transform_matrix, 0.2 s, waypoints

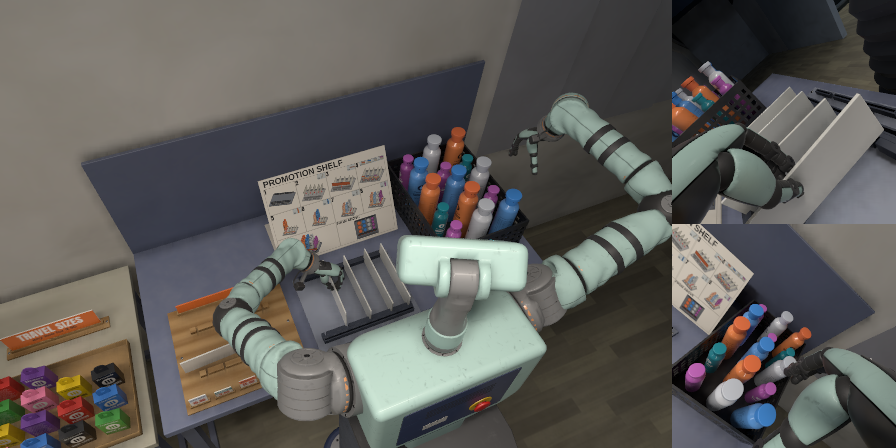R 397 -483 436, -24 8 -97, 97 -8 -24, 81, tips 13 -10 103, 18 89 104, 3 90 105. L 429 36 82, -14 -6 -99, 12 99 -8, 0, tips 13 -33 105, 20 -46 106, 5 -45 105. Base. Camera -278 297 1348, 58 -22 -79, -37 -93 -1
right matrix: 0.096 0.967 -0.236 0.397 0.994 -0.080 0.076 -0.483 0.054 -0.242 -0.969 0.436; gripper: 0.081; thumb: 0.013 -0.010 0.103; index: 0.018 0.089 0.104; middle: 0.003 0.090 0.105
left matrix: -0.983 0.117 -0.141 0.429 0.127 0.990 -0.064 0.036 0.132 -0.080 -0.988 0.082; gripper: 0.000; thumb: 0.013 -0.033 0.105; index: 0.020 -0.046 0.106; middle: 0.005 -0.045 0.105
base: 0.000 0.000 0.000

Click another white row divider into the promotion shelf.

right matrix: 0.096 0.967 -0.236 0.396 0.994 -0.080 0.076 -0.482 0.054 -0.242 -0.969 0.436
left matrix: -0.985 0.104 -0.137 0.430 0.114 0.991 -0.069 0.036 0.129 -0.084 -0.988 0.077; thumb: 0.014 -0.043 0.102; index: 0.019 -0.041 0.103; middle: 0.005 -0.041 0.103
